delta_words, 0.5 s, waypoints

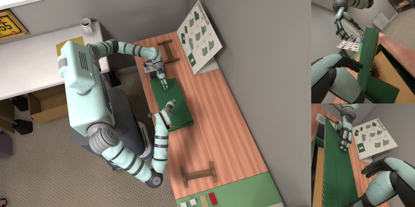R 23 1141 445, 6 99 12, 42 -13 90, 70, tips 13 -1 105, 18 81 106, 3 82 105. L -16 1228 657, 15 93 -34, -37 37 85, 81, tips 12 9 104, 17 -89 104, 3 -90 105. Base. Camera 2202, -5 92 39, 100 5 0

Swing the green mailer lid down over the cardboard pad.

R left 21 away 93 tipaway 1 cw 37 tipright 1 open 5t500496499i500502499 L right 1 down 2 away 1 tipaway 1 close 11t500496501i501509503m500500500 B500500500
